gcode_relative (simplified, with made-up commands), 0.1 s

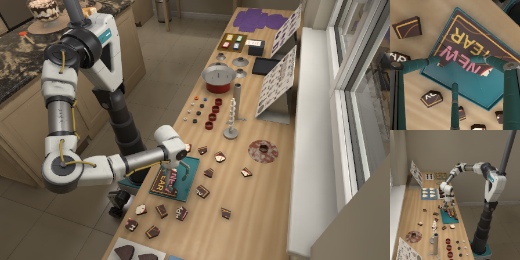R 381 -236 46, -2 -2 -100, -8 100 -2, 73, tips 0 -42 199, 37 21 199, -37 22 200. Base. Camera 703 -763 1002, -25 65 -72, 95 31 -5

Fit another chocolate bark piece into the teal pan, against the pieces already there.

G91 G1 X13.4 Y-21.7 Z-1.0 A0.2 B-0.2 C-3.8 S73.3
